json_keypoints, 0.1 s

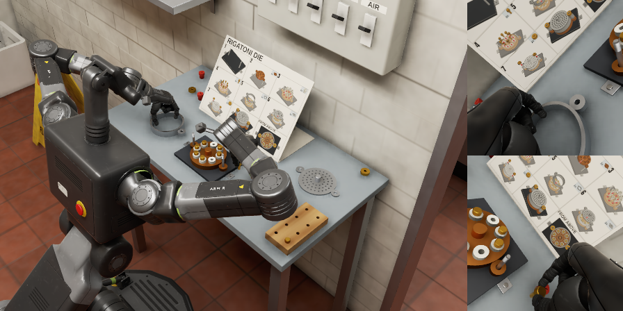R 437 -148 94, 0 0 -100, 92 39 0, 4, tips 15 32 124, 16 58 126, 7 45 63, -10 43 56, -22 42 51. L 432 233 46, 3 -1 -100, -97 25 -3, 40, tips 15 -9 125, 16 -84 126, 7 -44 74, -10 -40 66, -21 -39 59. Base. Camera -430 -1054 1245, 51 54 -67, 73 -68 0
{"right": {"points": [437.1, -147.3, 214.3, 425.8, -152.6, 94.3, 448.4, -143.1, 94.3], "thumb": [15.5, 31.8, 124.1], "index": [15.8, 57.9, 125.7], "middle": [6.8, 44.8, 63.0], "ring": [-9.9, 42.9, 56.3], "little": [-21.8, 42.0, 50.9]}, "left": {"points": [429.2, 234.4, 166.0, 403.6, 240.9, 45.2, 461.2, 225.8, 46.9], "thumb": [15.3, -9.3, 124.6], "index": [15.6, -83.9, 125.6], "middle": [6.5, -43.8, 74.0], "ring": [-9.6, -40.2, 65.8], "little": [-21.0, -39.0, 59.3]}, "base": [0.0, 0.0, 0.000]}

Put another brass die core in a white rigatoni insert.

{"right": {"points": [427.2, -94.1, 216.2, 418.3, -99.4, 96.3, 435.9, -90.0, 96.2], "thumb": [16.4, 39.5, 122.2], "index": [16.9, 50.3, 123.4], "middle": [6.8, 44.8, 62.9], "ring": [-10.0, 43.2, 56.3], "little": [-21.1, 41.3, 51.4]}, "left": {"points": [429.2, 234.7, 166.2, 403.5, 241.0, 45.4, 461.5, 225.9, 47.1], "thumb": [15.3, -8.6, 124.5], "index": [15.6, -84.1, 125.6], "middle": [6.7, -43.7, 73.6], "ring": [-9.7, -40.2, 65.9], "little": [-20.9, -39.7, 58.5]}, "base": [-0.1, 0.0, 0.000]}
